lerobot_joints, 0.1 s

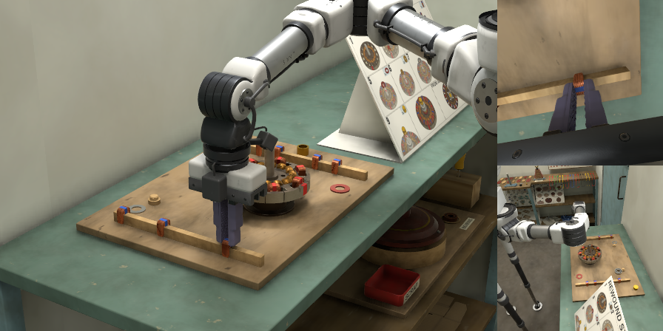R joints 33 100 -98 122 -85 78 -1, 602 189 52, 0 -1 -100, -100 0 0, 11. Torso joints 608. Base. Camera -21 1125 656, 49 -78 -40, -85 -53 0
{"j1.pos": 32.5, "j2.pos": 100.3, "j3.pos": -97.7, "j4.pos": 122.3, "j5.pos": -85.4, "j6.pos": 78.4, "j7.pos": -1.2, "grip.pos": 10, "t1.pos": 607.7, "forward.pos": 0.0, "left.pos": 0.0, "turn_left.pos": 0.0}

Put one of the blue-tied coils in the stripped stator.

{"j1.pos": 32.6, "j2.pos": 100.6, "j3.pos": -97.2, "j4.pos": 122.4, "j5.pos": -84.9, "j6.pos": 78.7, "j7.pos": -1.2, "grip.pos": 0, "t1.pos": 607.8, "forward.pos": 0.0, "left.pos": 0.0, "turn_left.pos": 0.0}
